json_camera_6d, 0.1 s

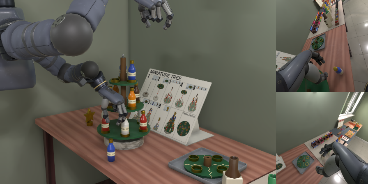R 57 -208 1063, 18 77 61, 91 11 -41, 43, tips 14 18 124, 24 75 125, 6 76 125, -10 40 66, -22 39 60. L -97 114 1381, 0 97 26, -94 -9 33, 32, tips 15 -23 124, 24 -70 125, 6 -70 125, -10 -40 66, -21 -39 59. Base. Camera 1409, 0 -97 -26
{"right": {"position": [0.057, -0.208, 1.063], "rotation": [0.383, -0.626, 0.679, 0.905, 0.108, -0.411], "gripper": 0.043, "thumb": [0.014, 0.018, 0.124], "index": [0.024, 0.075, 0.125], "middle": [0.006, 0.076, 0.125], "ring": [-0.010, 0.040, 0.066], "little": [-0.022, 0.039, 0.060]}, "left": {"position": [-0.097, 0.114, 1.381], "rotation": [-0.343, 0.245, -0.907, -0.939, -0.088, 0.332], "gripper": 0.032, "thumb": [0.015, -0.023, 0.124], "index": [0.024, -0.070, 0.125], "middle": [0.006, -0.070, 0.125], "ring": [-0.010, -0.040, 0.066], "little": [-0.021, -0.039, 0.059]}, "base": [0.000, 0.000, 0.000]}

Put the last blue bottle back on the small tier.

{"right": {"position": [0.057, -0.207, 1.063], "rotation": [0.383, -0.627, 0.679, 0.905, 0.108, -0.411], "gripper": 0.043, "thumb": [0.015, 0.018, 0.124], "index": [0.024, 0.075, 0.125], "middle": [0.006, 0.076, 0.125], "ring": [-0.010, 0.040, 0.065], "little": [-0.022, 0.039, 0.060]}, "left": {"position": [-0.104, 0.153, 1.374], "rotation": [-0.343, 0.245, -0.907, -0.939, -0.084, 0.332], "gripper": 0.032, "thumb": [0.015, -0.023, 0.124], "index": [0.024, -0.070, 0.125], "middle": [0.006, -0.070, 0.125], "ring": [-0.010, -0.040, 0.066], "little": [-0.021, -0.039, 0.060]}, "base": [0.000, 0.000, 0.000]}
